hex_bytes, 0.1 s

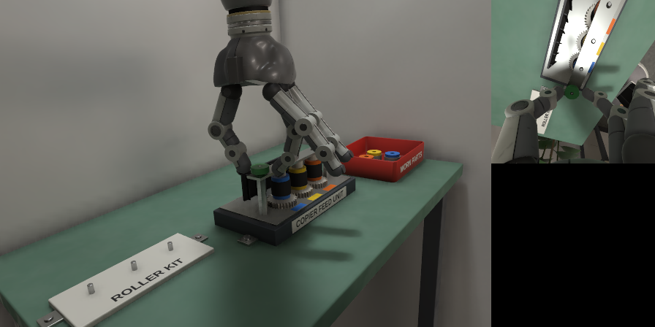R 8 159 523, 0 100 0, 91 0 -41, 33, tips 0 -30 176, 30 116 164, 0 27 178, -30 115 164. Camera 276, -3 30 96, 100 9 0

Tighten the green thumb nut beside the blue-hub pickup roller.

8008008008008007CCC5F8008158018008008008008008008008127F7
